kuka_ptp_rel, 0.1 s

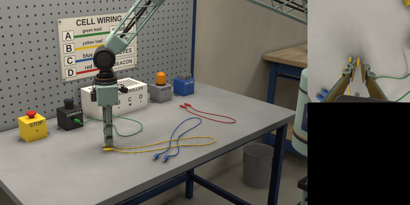R joints 36 64 77 1 40 -7, 792 -541 37, 0 1 -100, -48 -88 -1, 21. Torso joints 280. Base. Camera 1589 652 711, -62 -71 -34, -75 66 0

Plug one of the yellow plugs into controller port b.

PTP_REL {A1 -0.04, A2 0.16, A3 0.00, A4 -0.03, A5 -0.18, A6 0.06}
